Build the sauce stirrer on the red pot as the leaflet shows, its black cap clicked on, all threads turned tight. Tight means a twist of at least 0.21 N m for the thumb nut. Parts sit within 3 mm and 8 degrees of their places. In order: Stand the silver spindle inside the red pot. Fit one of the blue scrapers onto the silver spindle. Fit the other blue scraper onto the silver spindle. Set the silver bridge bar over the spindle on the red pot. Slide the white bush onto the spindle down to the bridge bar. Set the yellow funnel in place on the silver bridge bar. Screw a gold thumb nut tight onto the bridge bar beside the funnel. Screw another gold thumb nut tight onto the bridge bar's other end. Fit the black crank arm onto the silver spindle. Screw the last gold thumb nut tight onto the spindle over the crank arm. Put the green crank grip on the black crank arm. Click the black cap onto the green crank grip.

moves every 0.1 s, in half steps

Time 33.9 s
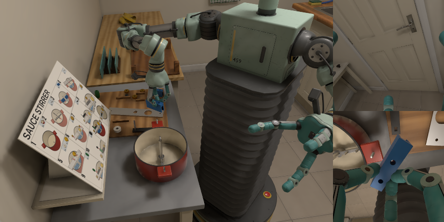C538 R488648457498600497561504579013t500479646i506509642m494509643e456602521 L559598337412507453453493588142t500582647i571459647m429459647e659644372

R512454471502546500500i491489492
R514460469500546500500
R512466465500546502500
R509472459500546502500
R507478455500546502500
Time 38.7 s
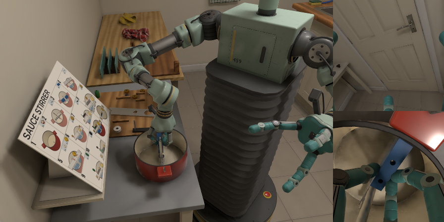C538 R491679427490599501599510511013t500478646i506509642m494509643e461616487 L559598337412507453453493588142t500582647i571459647m429459647e659644372

R500510502498500498500
R500510502
R500510504496500496500
R500510504496500494500
R500512504
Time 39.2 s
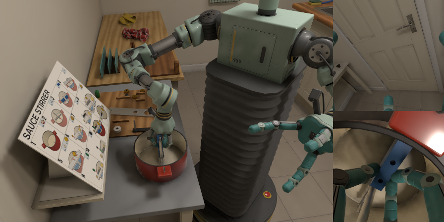C538 R491682427492600499599508511013t500478646i506509642m494509643e462618489 L559598337412507453453493588142t500582647i571459647m429459647e659644372

R500510502
R500510502
R500510502
R500512502
R500510502
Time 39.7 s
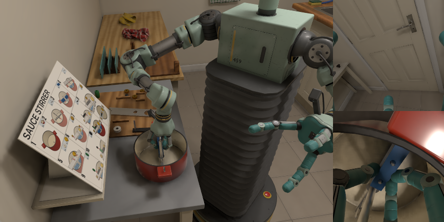C538 R491685427493600499599507511013t500478646i506509642m494509643e462620490 L559598337412507453453493588142t500582647i571459647m429459647e659644372

R500508502
hold
hold
R500498502
hold
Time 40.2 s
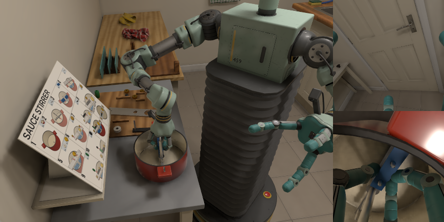C538 R490685427493600498599507511012t500479646i506509642m494509643e462621491 L559598337412507453453493588142t500582647i571459647m429459647e659644372

hold
R502498502
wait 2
R504496500t500516493i492491494m510491493
R504494498500500500500t500509496i499496498m501495497
Rt500500499i510502503m490502502
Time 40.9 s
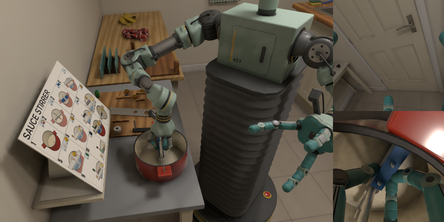C538 R491685427493600498599507511013t500478646i506509642m494509643e462621490 L559598337412507453453493588142t500582647i571459647m429459647e659644372

R504496500t500495500i515505504m484505503
Ri517506505m483505504
Rt500496501i515504503m487503503
Rt500499500i513504502m495501501
Ri512503501m499500500
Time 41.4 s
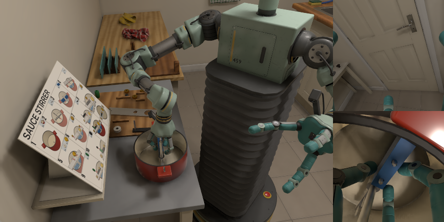C538 R491685426493600498599507511035t500473646i519512646m476513647e462621489 L559598337412507453453493588142t500582647i571459647m429459647e659644372

Ri511503501m501500500
R503494510m501500500
R503484510i509504501
R503470512i509504501
R503448512
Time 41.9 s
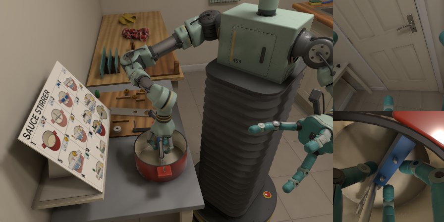C538 R491684426493600498599508511037t500474646i523512647m477513647e462619489 L559598337412507453453493588142t500582647i571459647m429459647e660644372

R503434512i509505501
R503424510i508505501
R500422506i502502500
R498422504i497499500
R495426508500498502500t500495501i497500499m496502500
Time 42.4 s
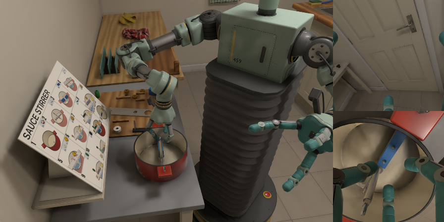C538 R491670427493600498599508511042t500474646i530516648m477513647e460610489 L559598337412507453453493588142t500582647i571459647m429459647e659644372

R489436523502494506500i497499499
R485446541507488510500m497502500
R478458562511482515500t500499500
R471468578515478519500
R464478591519476521500
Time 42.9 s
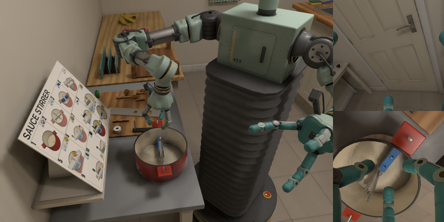C538 R488657435486599501597514519046t500469647i527515647m473515647e457599493 L559598337412507453453493588142t500582647i571459647m429459647e659644372

R458484595522474523500
R454488593522472523500
R450490589521472521500
R447494584521472517500
R445498582519472513500
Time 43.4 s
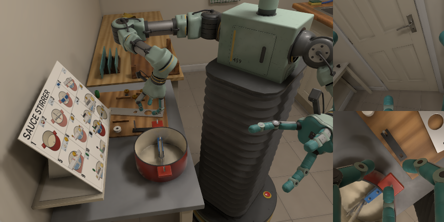C538 R476654456467594512587525543046t500469647i527515647m473516647e454589505 L559598337412507453453493588142t500582647i571459647m429459647e659644372

R445502582516472507500
R443506584514472501500
R442510588512472495500
R442516596509470491500
R449520608505470488500
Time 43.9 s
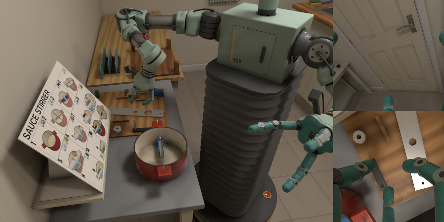C538 R463656475464592514575519564046t500469647i527515647m473516647e456587529 L559598337412507453453493588142t500582647i571459647m429459647e659644372

R460522617503472486500
R474522624499472484500
R486522625497474482500
R502522626497476482500
R518522625497476482500
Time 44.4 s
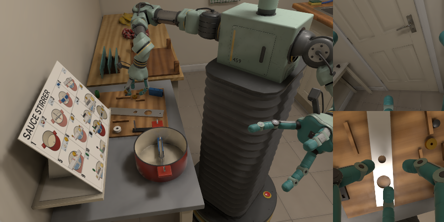C538 R458662501474596508562511578046t500469647i527515647m473516647e473591565 L558598337412507453453493588142t500582647i571459647m429459647e659644372

R538522620497476482500
R553522613495476482500e625516610
R565522606495476484500e629512596
R573526601493476484500e634508583
R578530595493472482500e631496572
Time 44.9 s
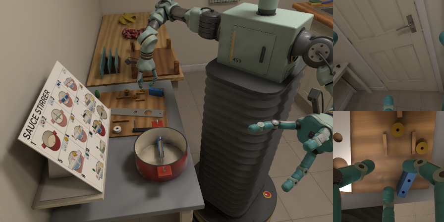C538 R467667523485599501549507587046t500469647i527515647m473516647e501594590 L558598337412507453453493588142t500582647i571459647m429459647e659644372

R580538585493472480500e618496554
R574546551493474484500e576496531
R563548514493480486500e533506512
R542536493495488492500
R520516493498494496500
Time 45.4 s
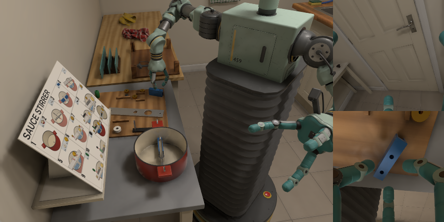C538 R484677535498600494532507594046t500469647i527515647m473516647e516594597 L559598337412507453453493588142t500582647i571459647m429459647e659644372

hold
hold
hold
hold
hold
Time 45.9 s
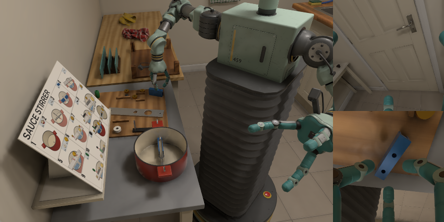C538 R484678535498600493531507595046t500469647i527515647m473516647e516594597 L558598337412507453453493588142t500582647i571459647m429459647e659644372

R500500500
R500504500500502500500
R500508498
R502508500
R502508500
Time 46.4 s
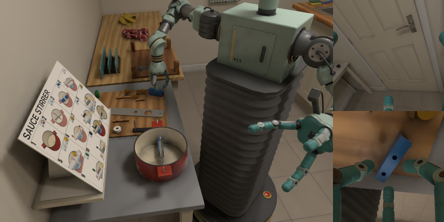C538 R484679535498600493532507594046t500469647i527515647m473516647e516595596 L558598337412507453453493588142t500582647i571459647m429459647e659644372

R502510500
R502510500
R500510500
R500510502
R500510502
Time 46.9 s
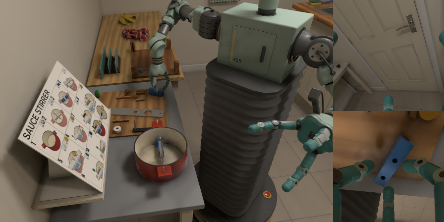C538 R484682535498600493532507594046t500469647i527515647m473516647e515596596 L558598337412507453453493588142t500582647i571459647m429459647e659644372

R502510502
R502510500
R502508500
hold
R502500502
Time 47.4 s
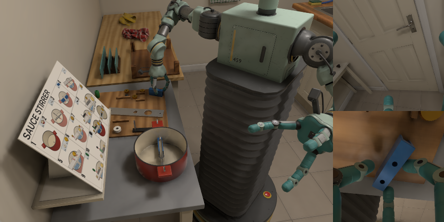C538 R484684535498600493532507594046t500469647i527515647m473516647e514596596 L558598337412507453453493588142t500582647i571459647m429459647e659644372

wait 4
R504498500
hold
hold
hold
Rt500505500i496498500m504498500
Rm504497500
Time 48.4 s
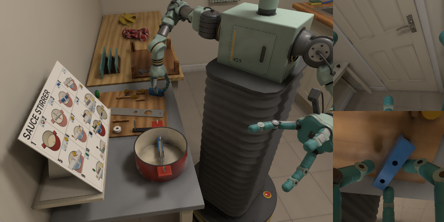C538 R484684535498600493532507594046t500469647i527515647m473516647e514596596 L558598337412507453453493588142t500582647i571459647m429459647e659644372

Rt500505500i496498500m504497500
Rt500505500i496498500m505497500
Rt500505500i496498500m505498500
Rt500505500i496498500m505498500
Rt500505500i496497500m505497500
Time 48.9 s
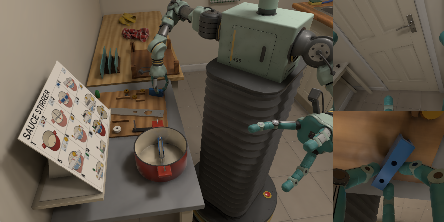C538 R484684534498600493532507594030t500478647i521512647m481512647e514596596 L558598337412507453453493588142t500582647i571459647m429459647e659644372

Rt500500499i496497500m502498500
Rt500500499i495497499m500499499
Ri495496499
Ri495497500
Rt500504498i496497498m505497498
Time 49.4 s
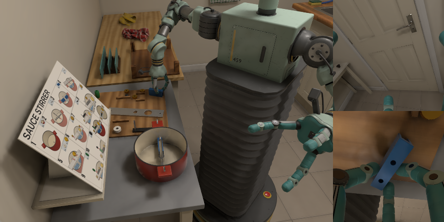C538 R484684535498600493532507594027t500477647i517510647m482511646e514596596 L558598337412507453453493588142t500582647i571459647m429459647e659644372

Rt500511495i489493493m513492494
Rt500517492i482488487m520488489
R502494500t500518492i482487488m519488489
R500478502t500518492i488488492m511489493
R498462502t500517492i490489492m510490492
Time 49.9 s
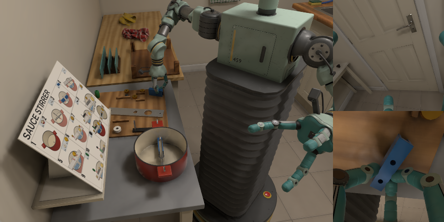C538 R484684534498600493532507594013t500478646i506509642m493509642e514596596 L558598337412507453453493588142t500582647i571459647m429459647e659644372

R496450504e516488507
R494446504
R490444507
R488444507
R482446505
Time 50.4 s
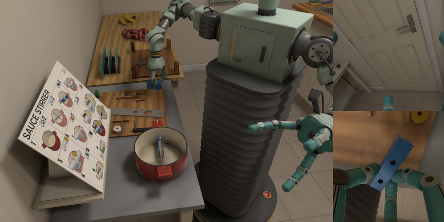C538 R482672535498600493532507594013t500478646i506509642m493509642e517592597 L558598337412507453453493588142t500582647i571459647m429459647e659644372

R476446500500496500500
R469448480500488500500
R463448456502478500500e436492478
R459448429502470502500
R460448408502464502500
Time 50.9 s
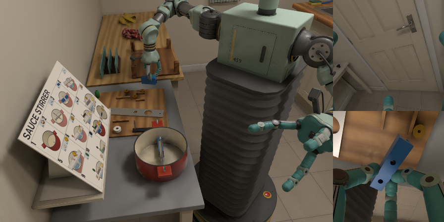C538 R475661529499600494522506597013t500478646i506509642m493509642e509589594 L559598337412507453453493588142t500582647i571459647m429459647e659644372

R467450394502460500500
R478452385502458500500
R492450382502458500500
R504450381500456500500
R514448383500456500500
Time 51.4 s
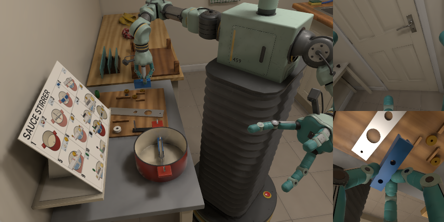C538 R471651505500600495491505599013t500478646i506509642m494509642e483588577 L558598337412507453453493588142t500582647i571459647m429459647e659644372

R521448386500456500500
R527450390500456500500
R527452394500456500500
R527456398500456500500e432484380 Le498502500
R526460400500456500500
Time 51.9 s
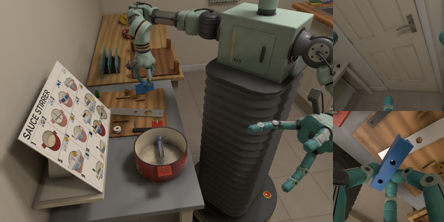C538 R475641480502600496458504591013t500478646i506509642m494509642e464588552 L558598337412507453453493588142t500582647i571459647m429459647e659644372

R524466402500456500500
R522472400500456498500
R517480397500456498500
R513486393500456498500
R513492391498456498500
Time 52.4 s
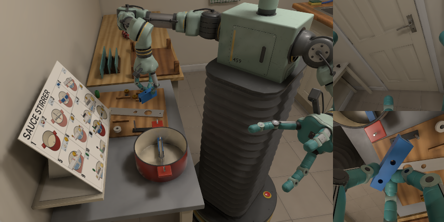C538 R479635460504600498433504574013t500478646i506509642m494509642e456584525 L558598337412507453453493588142t500582647i571459647m429459647e659644372

R515498391498456498500
R519504389498456498500
R521508388498456500500
R521512390498456500500
R521514392498458500500
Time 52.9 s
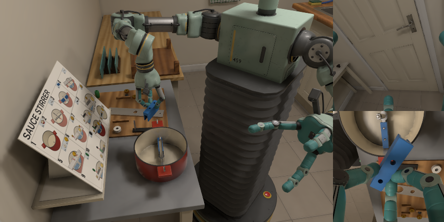C538 R483636435506600499412506547013t500478646i506509642m494509642e455582499 L559598337412507453453493588142t500582647i571459647m429459647e659644372

R519518399498460498500
R518524409498464498500
R515534421496468498500
R512542435496474498500
R509554449496480500500
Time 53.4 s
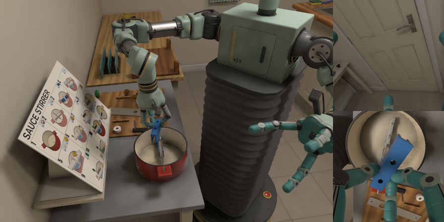C538 R487643413508600500402507519013t500478646i506509642m494509642e460584480 L559598337412507453453493588142t500582647i571459647m429459647e659644372

R508562463498484500500
R505572478
R503580490498494500500
R502584498
R500584502
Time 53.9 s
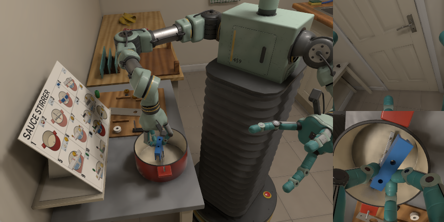C538 R488659407508600500401508511013t500478646i506509642m494509642e462594474 L559598337412507453453493588142t500582647i571459647m429459647e659644372

R500572504
R500556504500500500500
R500532502
hold
hold
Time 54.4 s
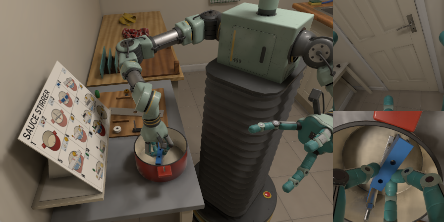C538 R488671407508600500401508511013t500478646i506509642m494509642e463601474 L559598337412507453453493588142t500582647i571459647m429459647e659644372

hold
hold
hold
R500496504
R498496504
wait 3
R504500502498488498500
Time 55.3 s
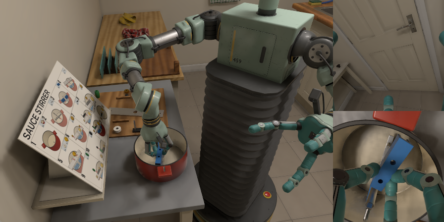C538 R487671407508600500401508511013t500478646i506509642m494509642e463601474 L559598337412507453453493588142t500582647i571459647m429459647e659644372

R506502500494476498500
R508508499494468496500
R508514499494470498500
R504524500496480498500
R502532502
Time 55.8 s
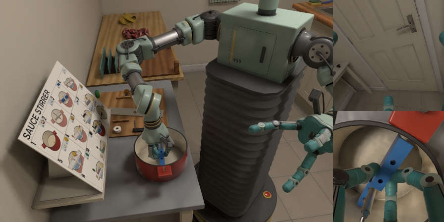C538 R489674406510600498401509491013t500478646i506509642m494509642e463602474 L559598337412507453453493588142t500582647i571459647m429459647e659644372

R500526502
hold
hold
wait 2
R500502504
R500506504
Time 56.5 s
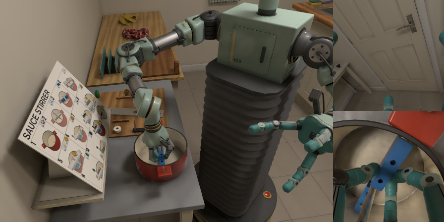C538 R489677406510599498401509491013t500478646i506509642m494509642e463604474 L559598337412507453453493588142t500582647i571459647m429459647e659644372

R500510502i490488491
R500510502
R502510502
R502510504
R500510504500500502500
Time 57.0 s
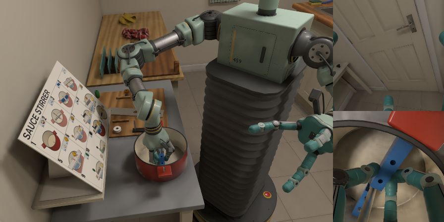C538 R489680406510599498401509491013t500478646i506508642m494509642e464606474 L559598337412507453453493588142t500582647i571459647m429459647e659644372

R500510502502498504500
R500510502504498504500
R500510502506500504500
R500510502
R500510502
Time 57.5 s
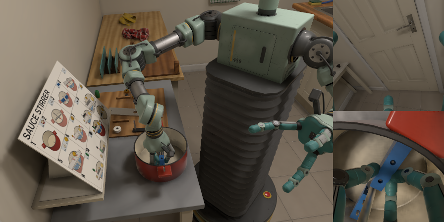C538 R489683406507600501401507491012t500478646i506508642m494509642e465607471 L559598337412507453453493588142t500582647i571459647m429459647e659644372

R500510502
R500510504
R500510504
R500510504
R500508502i490489492
